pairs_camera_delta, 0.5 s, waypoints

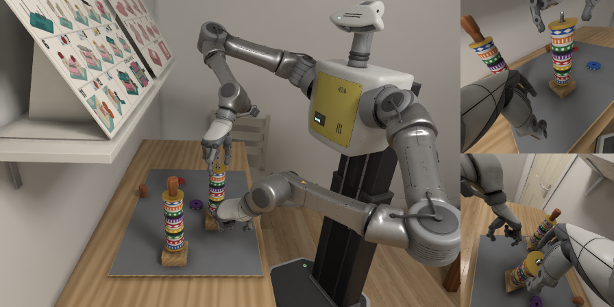R -33 42 991, 4 92 40, -58 35 -74, 47, tips 12 7 133, 16 94 135, 7 48 79, -11 44 70. L 9 217 940, 7 71 70, 97 11 -21, 38, tips 13 -13 128, 16 -89 130, 7 -47 80, -11 -44 71. Base. Camera 1569, 5 -90 -44

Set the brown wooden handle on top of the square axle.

R: position x=-5 y=-7 z=+1 rotation rx=+0.0 ry=+0.5 rz=+0.2 grip=-1 thumb thumb_x=+0 thumb_y=+1 thumb_z=-1 index index_x=-1 index_y=+0 index_z=+0 middle middle_x=+0 middle_y=+0 middle_z=+2 ring ring_x=+0 ring_y=+0 ring_z=+1 | L: position x=+0 y=+0 z=+0 rotation rx=+0.1 ry=-0.1 rz=+0.0 grip=+1 thumb thumb_x=+0 thumb_y=+1 thumb_z=+1 middle middle_x=+0 middle_y=+0 middle_z=+0 ring ring_x=+0 ring_y=+0 ring_z=+0 | base forward=+0 left=+0 turn_left=+0.0
